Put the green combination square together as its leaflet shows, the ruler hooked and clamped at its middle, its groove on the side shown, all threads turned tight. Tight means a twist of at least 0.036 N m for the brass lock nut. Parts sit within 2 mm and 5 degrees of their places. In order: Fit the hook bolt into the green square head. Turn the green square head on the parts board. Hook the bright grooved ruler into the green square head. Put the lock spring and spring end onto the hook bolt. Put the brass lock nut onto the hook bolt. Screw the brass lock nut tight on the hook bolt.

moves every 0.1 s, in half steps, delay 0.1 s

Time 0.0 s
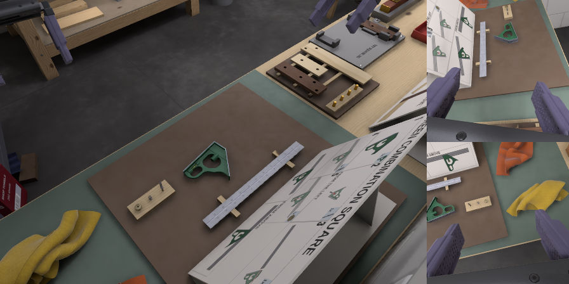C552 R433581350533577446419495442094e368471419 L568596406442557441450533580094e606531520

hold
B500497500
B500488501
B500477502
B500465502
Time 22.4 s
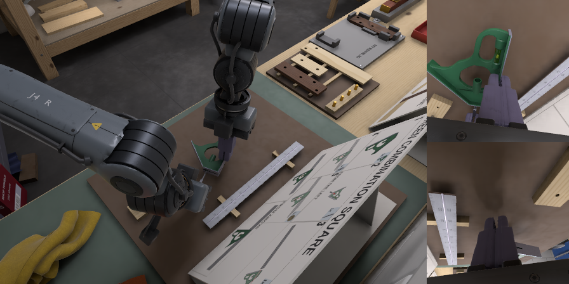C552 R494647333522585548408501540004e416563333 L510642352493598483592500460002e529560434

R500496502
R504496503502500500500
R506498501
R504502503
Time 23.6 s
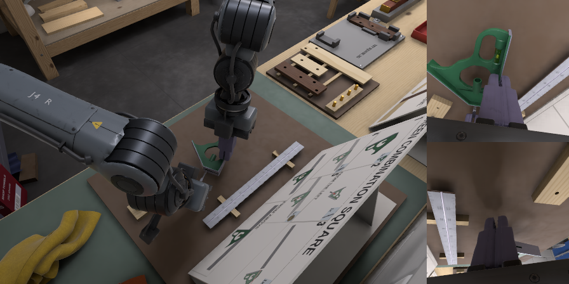C552 R494646334521585548408500540004e417562333 L510642353493598484592500460002e529559434

hold
R503500507
R506498509
R508498514
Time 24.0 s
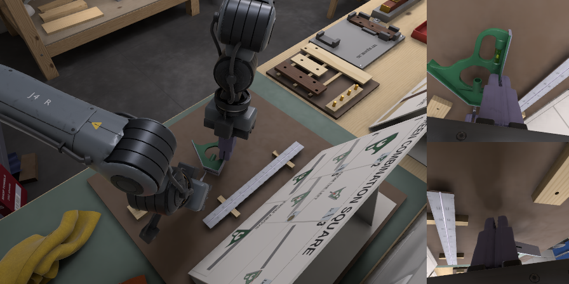C552 R494647334521585548409500541004e417563333 L510642353493599484591500459002e529559434

R500500500 L500500500500500500500
R498500498 L498500498
hold
hold
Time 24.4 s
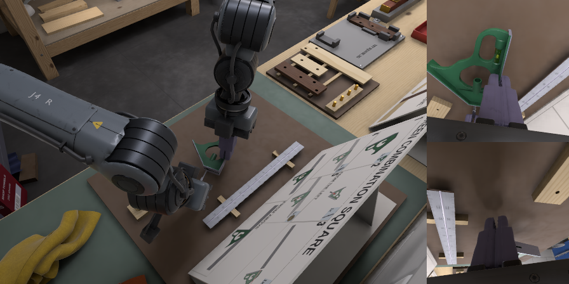C552 R494646334521585548408500540004e417563333 L510642353493599484591500459002e529559434

hold
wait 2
R499502496500502498500
R497502495
R498502500
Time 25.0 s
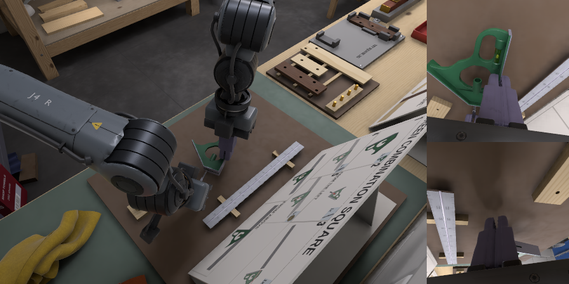C552 R494647334522585548409501541004e416563332 L510642353493599484591500459002e529559434

R501502504
hold
R500502502
R500500502
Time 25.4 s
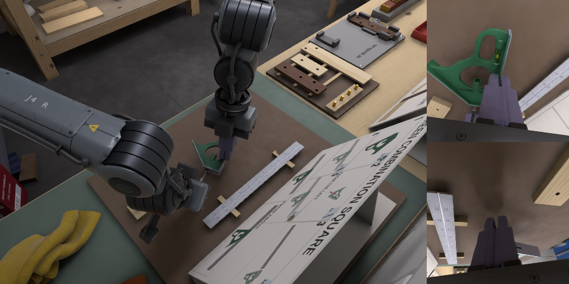C552 R494647334523585548409501541004e415563332 L510642353493599485591500459002e529559434

R500496502
R502496500
R506498499
R504502501
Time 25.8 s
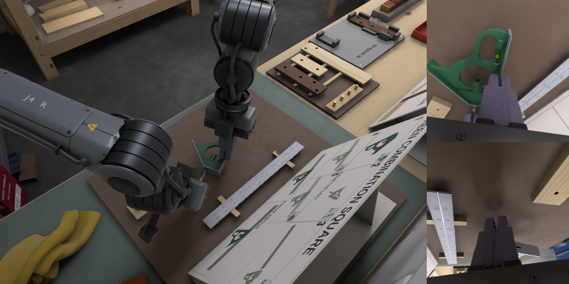C552 R494647334523585548409501541004e416563333 L510642353493599485591500459002e529559434

R500504502
R496504501
R495500503
R500496502
